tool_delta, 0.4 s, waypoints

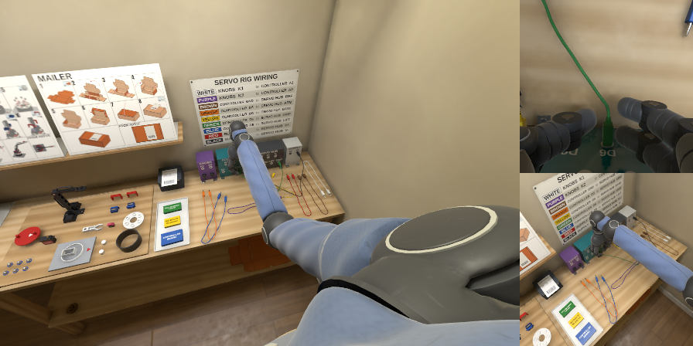R -104 866 882, -1 100 1, -97 -1 -23, 19, tips 0 -21 177, 15 20 178, -15 20 178. Base. Head -34 45. Camera 943, 0 71 70, 100 0 0

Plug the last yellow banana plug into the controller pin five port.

R517363468497491554501t500499500i500500500m500501500 B500500500 E501500
